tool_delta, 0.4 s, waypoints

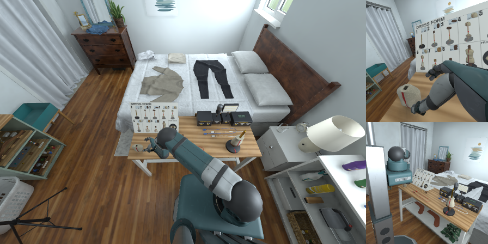R -313 931 429, -82 57 0, 0 0 100, 80, tips 15 -1 124, 21 94 125, 4 94 125. Base. Head 7 55. Camera 1019, 0 81 58, 100 0 0

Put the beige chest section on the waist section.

R504502582506500496500t500501500i500499500m500499500 B500500500
